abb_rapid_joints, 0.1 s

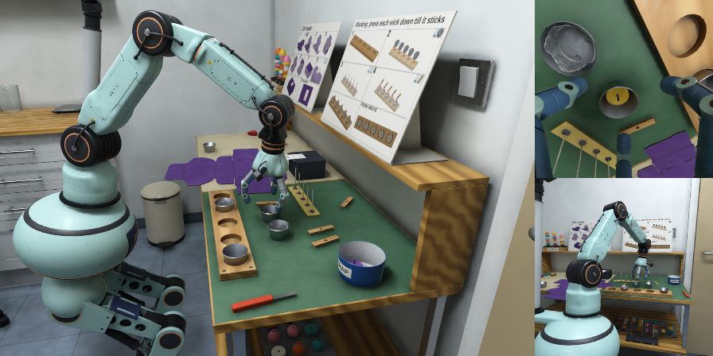R joints 27 24 93 11 62 -149, 431 -196 81, -9 14 -99, -44 89 16, 87, tips 0 -51 146, 45 26 147, -45 26 147. Torso joints 152. Base. Camera 249 -1064 503, 19 91 -38, 98 -21 -1
MoveAbsJ [26.7,24.1,92.5,11.3,61.7,-149.0], vmax, fine, tool0;
g_MoveTo 86.8;
Set_thumb [0.0,-51.4,146.4];
Set_index [44.5,25.6,146.9];
Set_middle [-44.6,25.7,146.6];
Set_torso [152.1];
Set_base [0.0,0.0,0.0];

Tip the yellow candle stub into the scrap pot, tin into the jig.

MoveAbsJ [24.3,25.7,91.9,12.1,60.8,-150.3], vmax, fine, tool0;
g_MoveTo 87.0;
Set_thumb [0.0,-51.0,146.1];
Set_index [44.5,25.5,146.9];
Set_middle [-44.9,25.8,146.6];
Set_base [0.0,0.2,0.0];
